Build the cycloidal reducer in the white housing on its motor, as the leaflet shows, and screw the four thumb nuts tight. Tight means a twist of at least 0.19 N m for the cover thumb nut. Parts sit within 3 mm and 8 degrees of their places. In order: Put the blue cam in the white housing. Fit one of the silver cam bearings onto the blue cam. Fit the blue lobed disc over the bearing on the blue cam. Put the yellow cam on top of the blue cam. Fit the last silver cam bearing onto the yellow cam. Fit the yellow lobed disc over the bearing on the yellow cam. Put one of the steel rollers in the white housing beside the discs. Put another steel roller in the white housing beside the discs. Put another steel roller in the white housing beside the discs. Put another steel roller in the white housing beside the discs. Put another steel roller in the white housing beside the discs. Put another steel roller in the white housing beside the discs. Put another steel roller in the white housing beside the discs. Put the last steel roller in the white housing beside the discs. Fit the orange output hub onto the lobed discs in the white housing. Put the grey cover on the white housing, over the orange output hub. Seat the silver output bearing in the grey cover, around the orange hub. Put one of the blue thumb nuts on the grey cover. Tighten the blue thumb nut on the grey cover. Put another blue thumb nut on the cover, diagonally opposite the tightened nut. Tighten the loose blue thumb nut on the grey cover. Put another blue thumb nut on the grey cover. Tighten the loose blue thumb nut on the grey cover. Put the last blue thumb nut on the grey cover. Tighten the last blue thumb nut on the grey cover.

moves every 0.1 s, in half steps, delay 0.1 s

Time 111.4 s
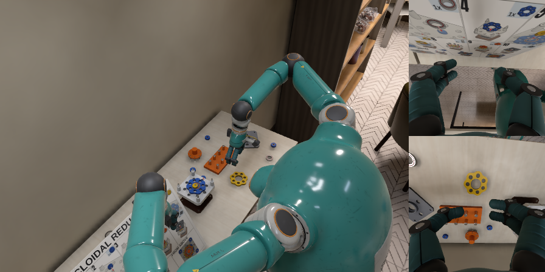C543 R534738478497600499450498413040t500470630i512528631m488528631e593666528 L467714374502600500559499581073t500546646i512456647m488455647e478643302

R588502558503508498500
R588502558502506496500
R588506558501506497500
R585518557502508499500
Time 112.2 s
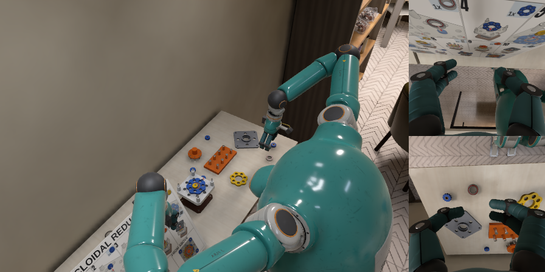C543 R567746500499600502442501418040t500470630i512528631m488528631e632658522 L468714374502600500559499581073t500546646i512456647m488455647e478643302

R502546503
R500524500
R500508500
hold
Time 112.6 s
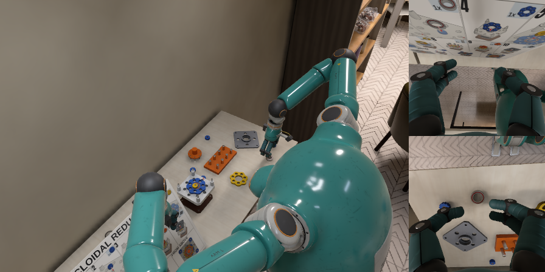C543 R569757502499600502442501419040t500470630i512528631m488528631e630662524 L467714374502600500559499581073t500546646i512456647m488455647e478643303

hold
hold
R500518500
R502536499
R503544498498502501500
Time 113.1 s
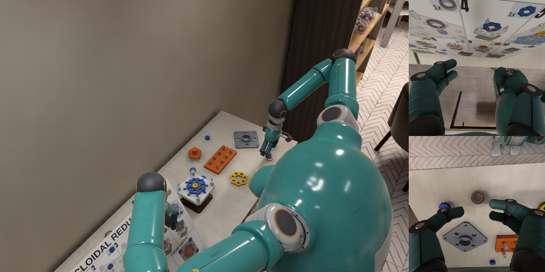C543 R569758502499600502442501419040t500470630i512528631m488528631e630663524 L467714374502600500559499581073t500546646i512456647m488455647e478643303

R501542497
R501536497e485516506
R501528497
R500514500
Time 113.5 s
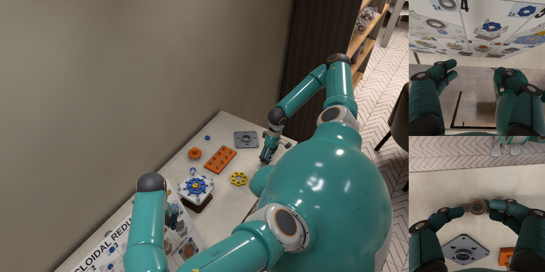C543 R570768501499600501441501419040t500470630i512528631m488528631e626668526 L467714374502600500559499581073t500546646i512456647m488455647e478643303

Ri500501500
hold
Rt500501500
Rt500501501
R501502502i500502501
hold
R500500500
hold
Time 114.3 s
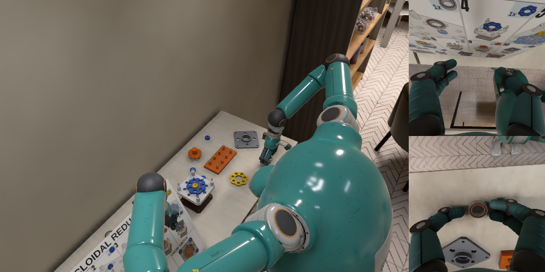C543 R570769501499600502441501419040t500471630i512528630m488528631e627668525 L467714374502600500559499581073t500546646i512456647m488455647e478643303

R500502500i500501501
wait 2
Rt500505500i500495500m500495500
hold
Rm500495500
Ri500495500m500495500
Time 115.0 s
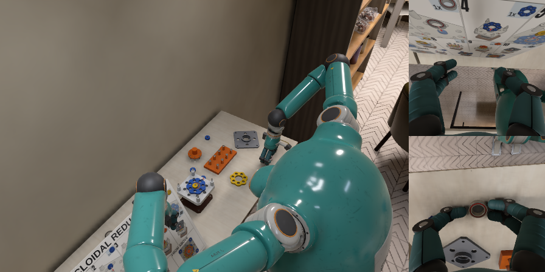C543 R570769501499600502441501419031t500476629i512524630m488524630e627668525 L467714374502600500559499581073t500546646i512456647m488455647e478643303

Ri500495500m500495500
Rt500502500m500495500
Rt500503500i500495500m500495500
Rt500498500i500500501m500498500
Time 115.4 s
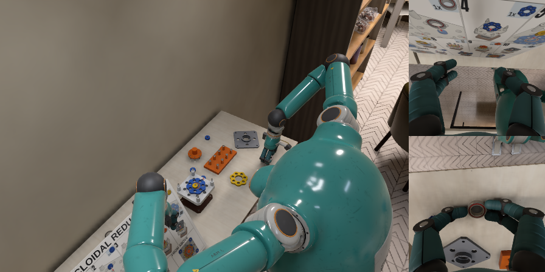C543 R570769501499600502441501419026t500477629i512520630m488519631e627668525 L467714374502600500559499581073t500546646i512456647m488455647e478643303

Rt500500499i500499499
Rt500501499i500499499m500499499
R500492500t500504499i500498499m500498499
R499474498i500498500
R489456493
R472444479
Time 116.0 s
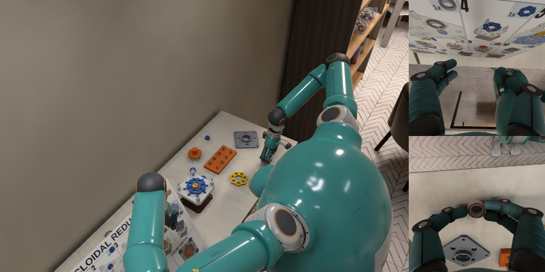C543 R569765501499600502441500419025t500477629i512519630m488519630e627666525 L467714375502600500559499581073t500546646i512456647m488455647e478643303

R451444466
R430452454m500497499
R420460449499500498500
R417464446
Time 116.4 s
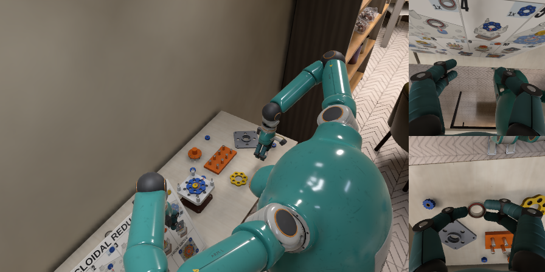C543 R557754493499600501441500419025t500477629i512519631m488519630e614668528 L467714374502600500559499581073t500546646i512456647m488455647e478643303

R417466446e392510504
R418468445e392504497
R418466445
R417466446
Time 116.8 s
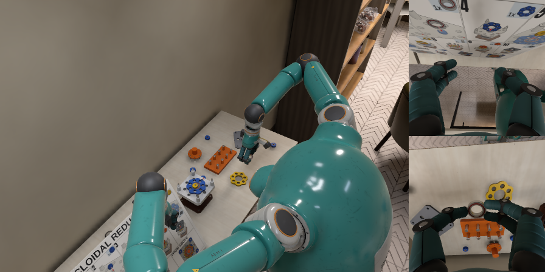C543 R539746481499600501441501419025t500477629i512519631m488519631e590670527 L467714374502600500559499581073t500546646i512456647m488455647e478643303

R417466446
R417466446
R417466446
R417466446
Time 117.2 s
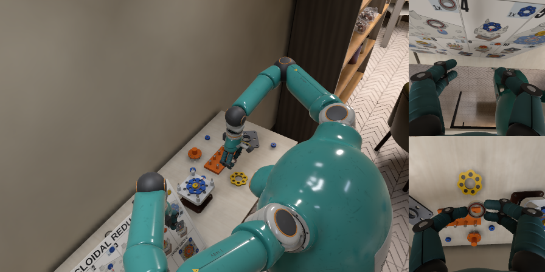C543 R520739469499600501441500420025t500477629i512519631m488519631e569669520 L467714374502600500559499581073t500546646i512456647m488455647e478643303

R417468446e416484449
R417468446
R417472446
R416484444
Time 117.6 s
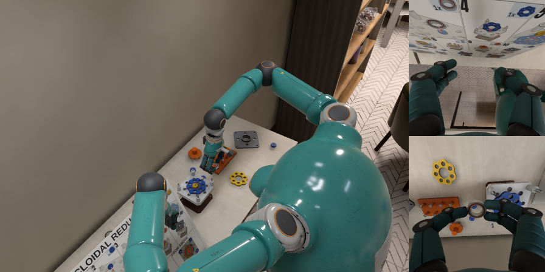C543 R501731457499600501441500420025t500477629i512519631m488519631e551666508 L467714374502600500559499581073t500546646i512456647m488455647e478642303

R427510452
R453546469
R476564486
R491558496
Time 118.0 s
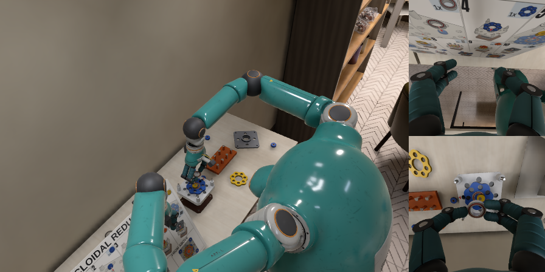C543 R488737449499600501441501420025t500477629i512519631m488519631e542672499 L467714374502600500559499581073t500546646i512456647m488455647e478642303

R498536501
hold
R500502500
R500500500
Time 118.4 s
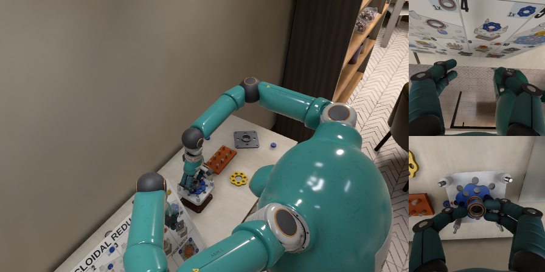C543 R487743449499600501441500420025t500477629i512519631m488519631e542675499 L467714374502600500559499581073t500546646i512456647m488455647e478642303

hold
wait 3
R500502500502500499500
R498504497502500496500
R498504497i500497498m500498499
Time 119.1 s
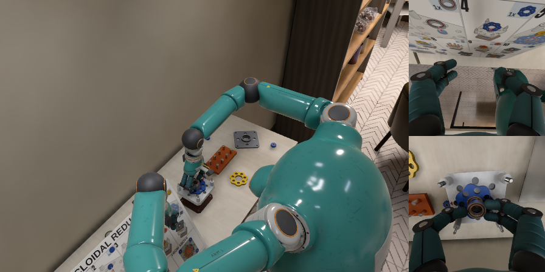C543 R487744448500600502441502420025t500477629i512519631m488519631e541675498 L467714374502600500559499581073t500546646i512456647m488455647e478642303

R501506497
R502508499
R500508500
R500508500
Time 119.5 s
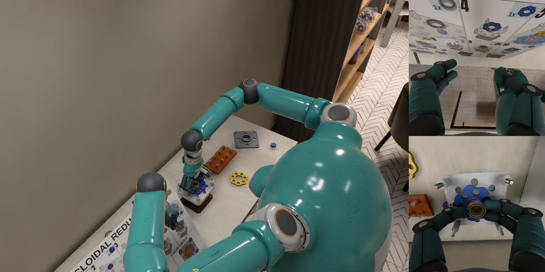C543 R487745448500600502441502420025t500477629i512519630m488519630e541676497 L467714374502600500559499581073t500546646i512456647m488455647e478642303

R500508500
R500508500
R500508500
R500500500
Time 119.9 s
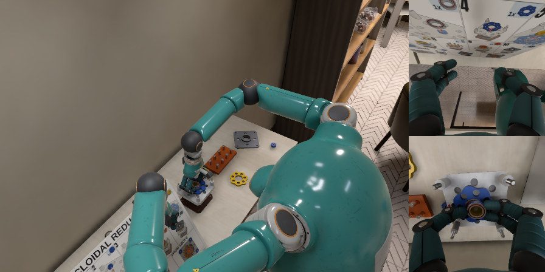C543 R487746448500600502441502420024t500477629i512518629m488518630e541676497 L468714374502600500559499581073t500546646i512456647m488455647e478642303

R500498500i500499500m500498500
hold
hold
hold
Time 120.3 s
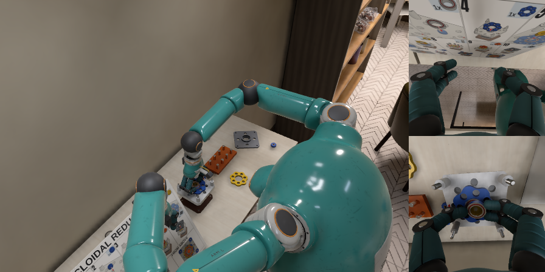C543 R487746448500600502441502420025t500477629i512519629m488518630e541676497 L467714374502600500559499581073t500546646i512456647m488455647e478642303

hold
R500490500
R500484500
R500488500
hold
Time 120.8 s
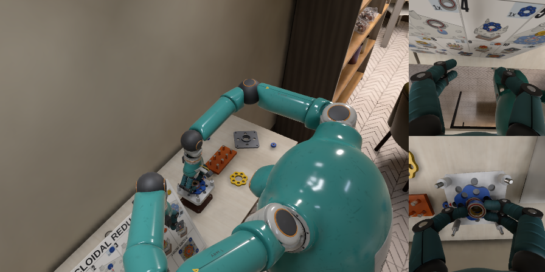C543 R487744448500600503441502420025t500477629i512519629m488518631e541675498 L467714374502600500559499581073t500546646i512456647m488455647e478642303

hold
hold
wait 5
R499500498506500499500
R499502498519500496500
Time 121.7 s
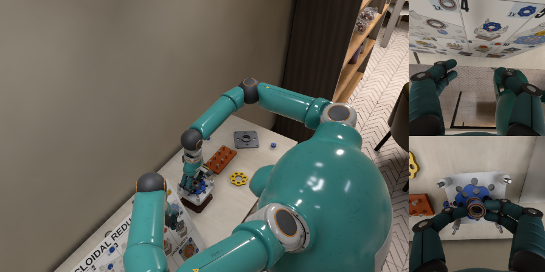C543 R487744448500600503441503420025t500477629i512519629m488518631e541675498 L467714374502600500559499581073t500546646i512456647m488455647e478642303

R499504498520500495500i500499501
hold
R500502500
R501504502
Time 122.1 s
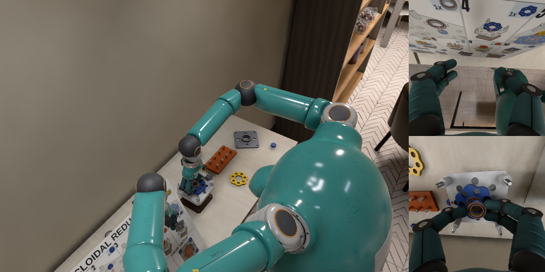C543 R487744448502599513441512420025t500477629i512519631m488519631e537674493 L467714374502600500559499581073t500546646i512456647m488455647e478642303

R500508500
R499508498
R499508498
R500508500
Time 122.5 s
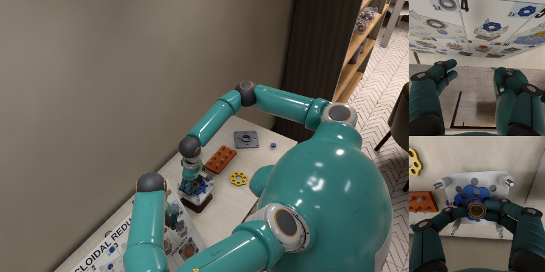C543 R487745448502599513441512420025t500477629i512519631m488519631e537674493 L467714374502600500559499581073t500546646i512456647m488455647e478642303

R502508499
R502508499
hold
R500500500
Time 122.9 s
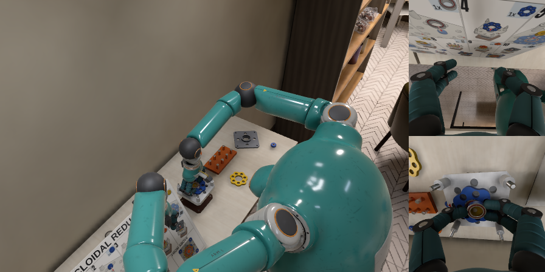C543 R487747448502599513441512420025t500477629i512519630m488519631e537675493 L467714374502600500559499581073t500546646i512456647m488455647e478642303

hold
hold
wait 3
Rt500502500m500498499
Rt500501500i500499500m500499500
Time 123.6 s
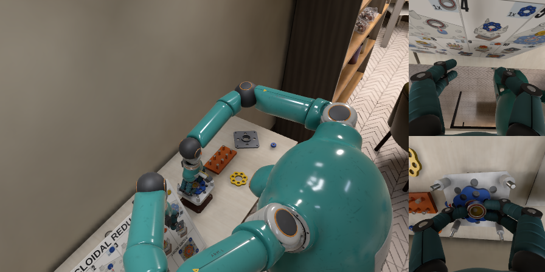C543 R487746448502599513441512420025t500477629i512519631m488519631e537675493 L467714374502600500559499581073t500546646i512456647m488455647e478642303

Rt500499500i500501500m500501500
Rt500498499i500503500m500503500
Rt500496499i500504500m500504500
Ri500504500
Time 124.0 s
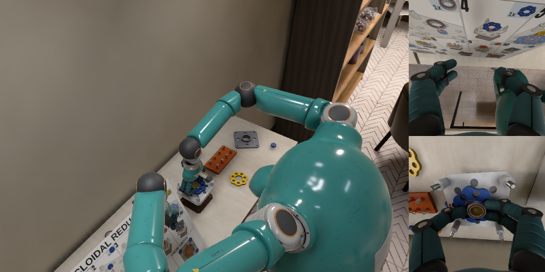C543 R487746448502599513441512420027t500475629i512520631m488520631e537675493 L467714374502600500559499581073t500546646i512456647m488455647e478642303

Rt500499500
Ri500503501
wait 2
R500498500
R500486500i500503501
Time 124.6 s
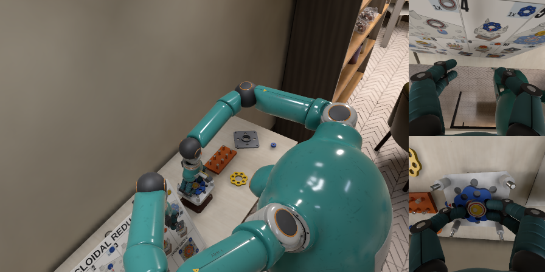C543 R487746448502599513441512420032t500473629i512523630m488523631e537675493 L467714374502600500559499581073t500546646i512456647m488455647e478642303

R500470500
R500464500i500501500m500502500
R500470500
R500484500t500501501i500499500
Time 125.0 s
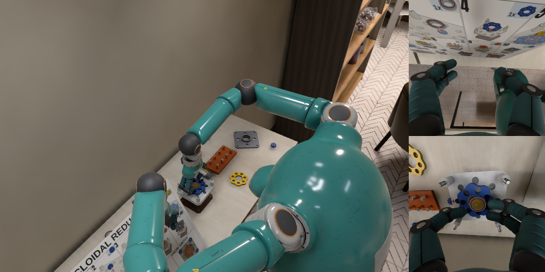C543 R487740448502599513441512420034t500473629i512525631m488524631e537672493 L467714374502600500559499581073t500546646i512456647m488455647e478642303

R500494500
hold
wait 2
Rt500495505i500506505m500506505
Rt500479515i500521514m500521514
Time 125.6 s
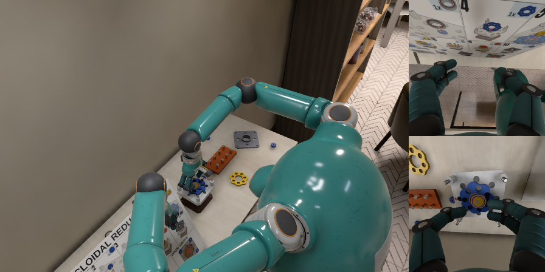C543 R487739448502599513441512420033t500474630i512524631m488525631e537671493 L467714374502600500559499581073t500546646i512456647m488455647e478642303

Rt500463517i500538516m500538516
Rt500461511i500542510m500542510
hold
Rt500484498i500515499m500514499
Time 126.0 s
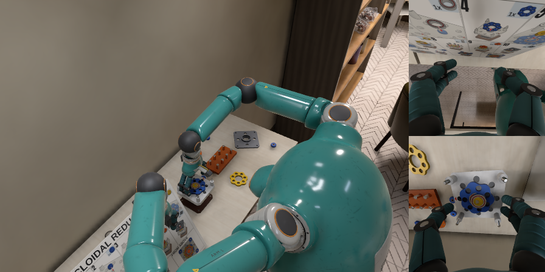C543 R487739448502599513441512420112t500436648i512566648m488566648e537671493 L467714374502600500559499581073t500546646i512456647m488455647e478642303

hold
hold
R506472503t500503499i500496500m500496500
R517446509t500512500i500487500m500488500
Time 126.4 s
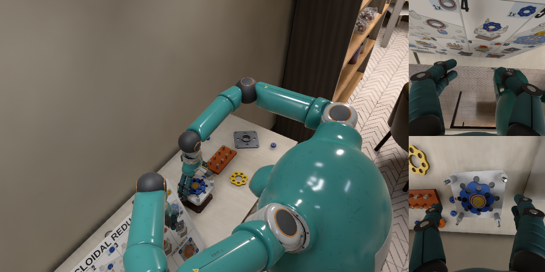C543 R487739448502599513441512420126t500426646i512575647m488574647e537671493 L467714374502600500559499581073t500546646i512456647m488455647e478642303

R544444525498500501500
R574460541t500510499i500490499m500490499
R590472553496498500500t500507499i500490499m500490499e572478574
R595482554494498501500t500505500i500491500m500491500e584482574
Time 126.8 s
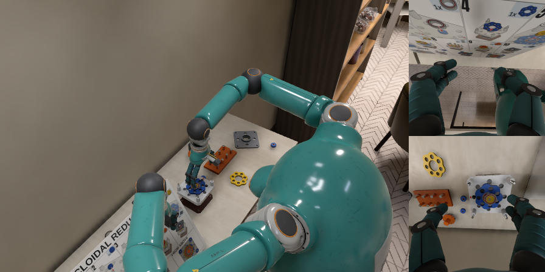C543 R497728453502599512441511420106t500438646i512561647m488561647e544665502 L467714374502600500559499581073t500546646i512456647m488455647e478642303

R595488554496498500500t500505500i500495500m500495500
R594492552496498500500t500501500i500499500m500499500
R591502552495498498500t500500501i500496500m500496500
R586520550495498498500t500499500i500498500m500498500
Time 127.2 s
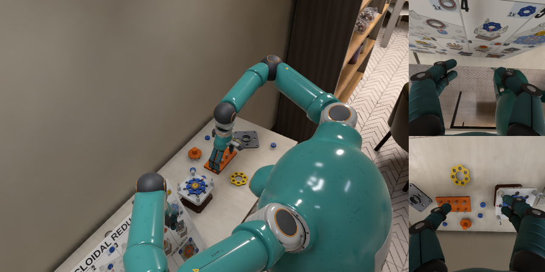C543 R520725466500600507442506419093t500443646i512554647m488554647e570663520 L467714374502600500559499581073t500546646i512456647m488455647e478642303

R565556537493498499500t500501500i500499500m500499500
R539584524494498501500t500505500i500497500m500497500
R516594512496498500500t500504500i500501500m500501500
R502588503t500503500i500498500m500498500e504546502
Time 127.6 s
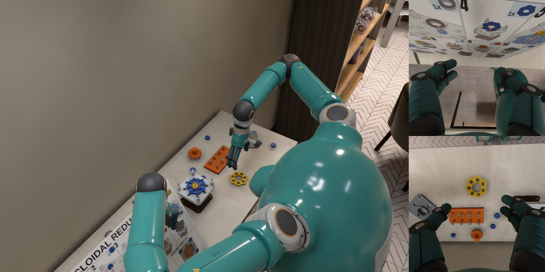C543 R532739473499600503444502417089t500445646i512551647m488551647e582672525 L468714374502600500559499581073t500546646i512456647m488455647e478642303

R500572500498498501500i500501500m500501500
R500550500
R500526500500500500500
hold
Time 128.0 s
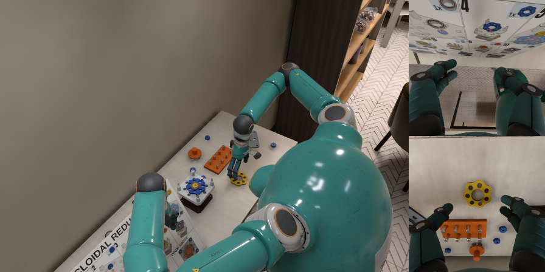C543 R532753473499600502445501417087t500447646i512551647m488551647e582678525 L467714374502600500559499581073t500546646i512456647m488455647e478642303

hold
hold
hold
R500516500
R500534500498500501500
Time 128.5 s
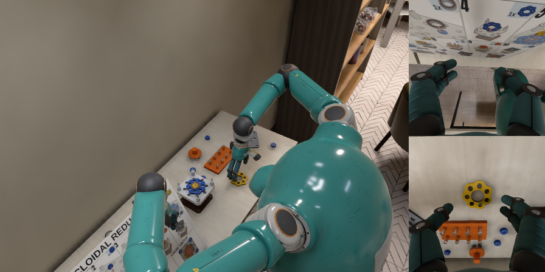C543 R532754473499600502444501417087t500447646i512551647m488551647e582679525 L467714374502600500559499581073t500546646i512456647m488455647e478642303

R501544497
R501542497
R500536500
R500526500498502501500
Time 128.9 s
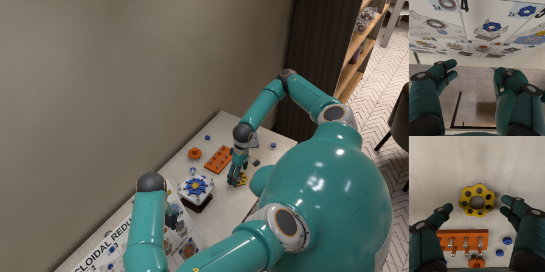C543 R532763473499600501444501417087t500447646i512551647m488551647e582685524 L467714374502600500559499581073t500546646i512456647m488455647e478642303

R500514500
hold
R500504500
hold
Rt500505500i500496500m500496500
Ri500495500m500495500
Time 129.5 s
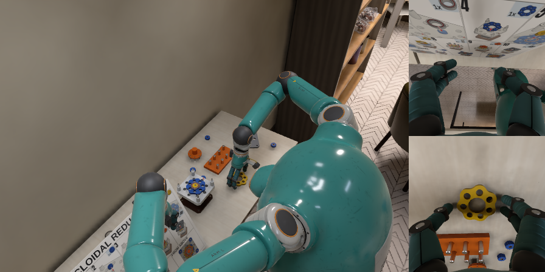C543 R532765473499600501444500417086t500447646i512551647m488550647e582686524 L467714374502600500559499581073t500546646i512456647m488455647e478642303

hold
Rt500505500i500495500m500495500
Ri500495500m500495500
Ri500495500m500495500
Rt500499500i500494500m500495500
Rt500499500m500495500
Ri500495500m500495500
Ri500495500m500495500
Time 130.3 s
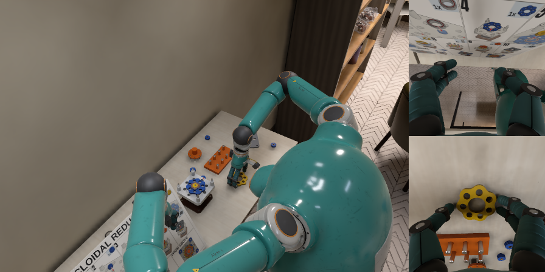C543 R532765473499600501444500417077t500449645i512544646m488543646e582686524 L467714374502600500559499581073t500546646i512456647m488455647e478642303

Ri500495500m500495500
Ri500495500m500495500
Ri500495500m500495500
Ri500495500m500495500
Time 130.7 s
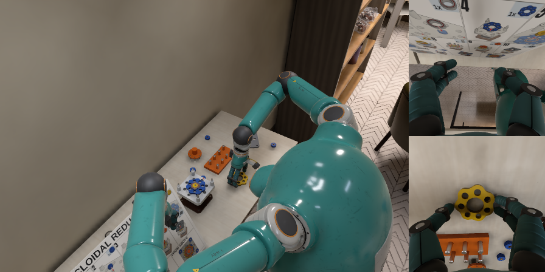C543 R532765473498600501444500417073t500449645i512539646m488539646e582686524 L467714374502600500559499581073t500546646i512456647m488455647e478642303

Ri500495500m500495500
Ri500495500m500495500
hold
Rt500504500i500500501m500499500
Rt500508500i500498500m500498500
Ri500497500m500497500
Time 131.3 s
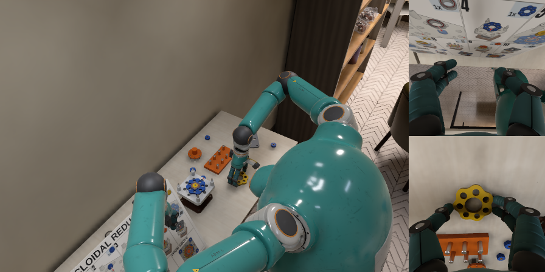C543 R532765473498600500444499417071t500449645i512537646m488536646e582686524 L467714374502600500559499581073t500546646i512456647m488455647e478642303

R503500501i500496500m500496500
R503488501m500495500
R501470502i500495500
R500446500
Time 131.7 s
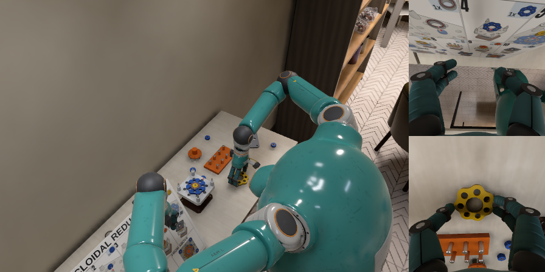C543 R532763473499600500444500417069t500451645i512537647m488537647e583684525 L467714375502600500559499581073t500546646i512456647m488455647e478642303

R501428497
R499412498502500499500
R493406495e493438499
R476410486e475442493
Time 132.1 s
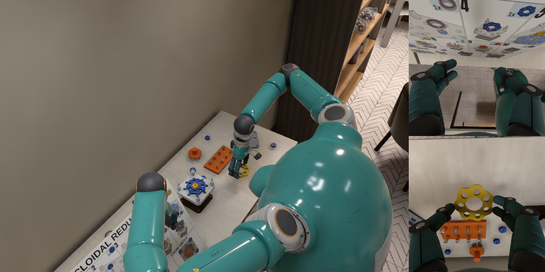C543 R532746472498600501444500417069t500451645i512537647m488537647e582673525 L467714374502600500559499581073t500546646i512456647m488455647e478642303

R458420475500502500500
R439440466499502498500
R423458458
R417470455500502500500
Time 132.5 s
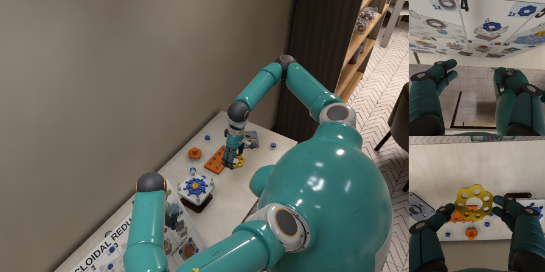C543 R521730466499600501443500418069t500451645i512537647m488537647e569666520 L467714374502600500559499581073t500546646i512456647m488455647e478642303

R416476453
R415478452500502500500
R415482452
R414496454
